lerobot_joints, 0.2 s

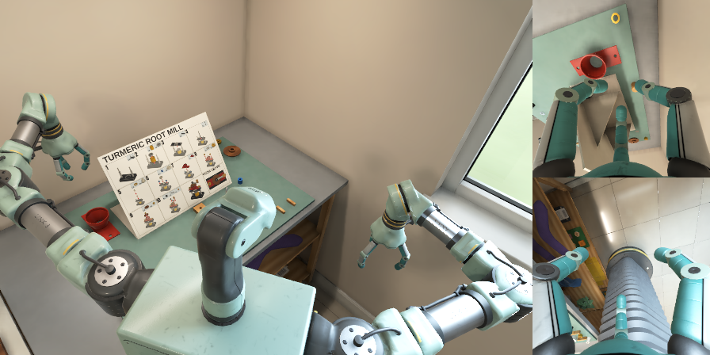R joints 89 57 -85 111 -128 115 0, 454 -301 161, 0 0 -100, -96 -28 0, 102, tips 0 -59 147, 51 30 147, -51 30 146. L joints 99 77 -87 57 -131 119 17, 426 678 216, 9 -4 -100, 24 97 -1, 45, tips 0 31 147, 26 -15 147, -27 -15 147. Torso joints 378. Base. Camera -234 -110 986, 73 17 -67, 28 -96 6
{"right_j1.pos": 89.0, "right_j2.pos": 57.2, "right_j3.pos": -85.3, "right_j4.pos": 111.4, "right_j5.pos": -127.6, "right_j6.pos": 115.1, "right_j7.pos": 0.0, "right_grip.pos": 72, "right_thumb_x.pos": 0.0, "right_thumb_y.pos": -59.4, "right_thumb_z.pos": 146.9, "right_index_x.pos": 51.3, "right_index_y.pos": 30.0, "right_index_z.pos": 146.9, "right_middle_x.pos": -50.9, "right_middle_y.pos": 29.5, "right_middle_z.pos": 146.3, "left_j1.pos": 99.3, "left_j2.pos": 76.5, "left_j3.pos": -87.2, "left_j4.pos": 57.1, "left_j5.pos": -131.3, "left_j6.pos": 119.1, "left_j7.pos": 16.7, "left_grip.pos": 32, "left_thumb_x.pos": 0.0, "left_thumb_y.pos": 30.9, "left_thumb_z.pos": 146.7, "left_index_x.pos": 26.4, "left_index_y.pos": -15.4, "left_index_z.pos": 146.9, "left_middle_x.pos": -26.6, "left_middle_y.pos": -15.1, "left_middle_z.pos": 146.8, "t1.pos": 377.9, "forward.pos": 0.0, "left.pos": 0.0, "turn_left.pos": 0.0}

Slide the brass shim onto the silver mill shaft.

{"right_j1.pos": 89.0, "right_j2.pos": 57.3, "right_j3.pos": -85.2, "right_j4.pos": 111.5, "right_j5.pos": -127.5, "right_j6.pos": 115.1, "right_j7.pos": 0.1, "right_grip.pos": 72, "right_thumb_x.pos": 0.0, "right_thumb_y.pos": -59.2, "right_thumb_z.pos": 147.0, "right_index_x.pos": 51.3, "right_index_y.pos": 29.9, "right_index_z.pos": 147.0, "right_middle_x.pos": -51.0, "right_middle_y.pos": 29.4, "right_middle_z.pos": 146.3, "left_j1.pos": 83.2, "left_j2.pos": 76.4, "left_j3.pos": -78.0, "left_j4.pos": 56.6, "left_j5.pos": -112.0, "left_j6.pos": 96.2, "left_j7.pos": 37.0, "left_grip.pos": 32, "left_thumb_x.pos": 0.0, "left_thumb_y.pos": 30.9, "left_thumb_z.pos": 146.7, "left_index_x.pos": 26.5, "left_index_y.pos": -15.5, "left_index_z.pos": 146.8, "left_middle_x.pos": -26.7, "left_middle_y.pos": -15.1, "left_middle_z.pos": 146.8, "t1.pos": 377.9, "forward.pos": 0.0, "left.pos": 0.0, "turn_left.pos": 0.0}
